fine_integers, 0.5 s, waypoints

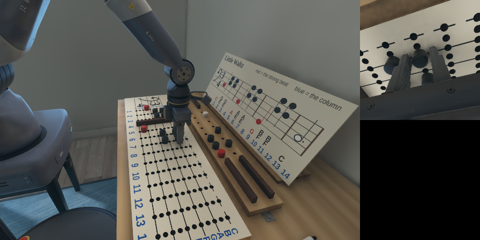R 505 17 15, -1 0 -100, -2 -100 0, 30. Base. Camera 359 -481 383, 25 83 -50, 96 -28 1
50471,1664,1497,31388,-298,-83,3006,0,0,0

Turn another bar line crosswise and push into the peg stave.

50795,2131,4019,31365,-319,-27,3006,13,-5,-3
